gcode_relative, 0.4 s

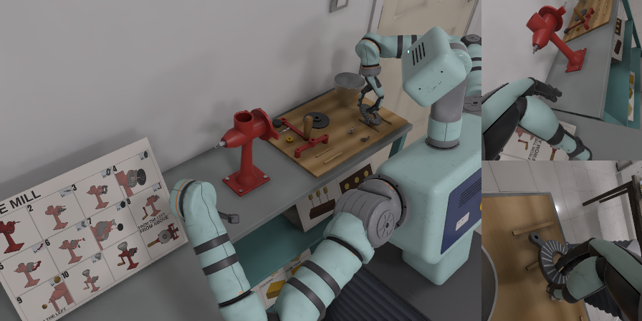R 472 -306 904, 24 33 -91, -91 -25 -33, 20, tips 12 23 104, 18 55 105, 4 58 106. L 336 445 984, 0 0 -100, -77 64 0, 81, tips 13 10 103, 18 -89 104, 3 -89 105. Base. Camera -236 818 1779, 58 -47 -67, -63 -77 0

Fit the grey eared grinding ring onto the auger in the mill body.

T1 G91 G1 X2.1 Y56.0 Z24.0 A8.3 B-9.7 C8.7 S5.4
